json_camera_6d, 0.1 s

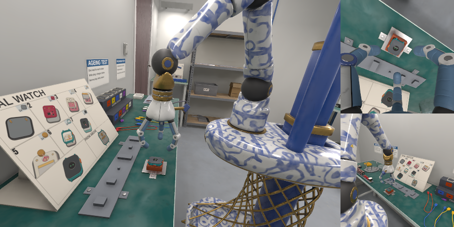R -38 96 528, -9 94 33, -6 33 -94, 68, tips 0 -43 145, 36 21 144, -36 21 144. Camera 1170, 9 -94 -33
{"arm": {"position": [-0.038, 0.096, 0.528], "rotation": [0.994, 0.106, -0.025, -0.059, 0.330, -0.942], "gripper": 0.068, "thumb": [0.000, -0.043, 0.145], "index": [0.036, 0.021, 0.144], "middle": [-0.036, 0.021, 0.144]}}

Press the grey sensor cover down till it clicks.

{"arm": {"position": [-0.026, 0.063, 0.515], "rotation": [0.994, 0.102, -0.026, -0.059, 0.333, -0.941], "gripper": 0.074, "thumb": [0.000, -0.045, 0.146], "index": [0.039, 0.023, 0.147], "middle": [-0.039, 0.022, 0.147]}}
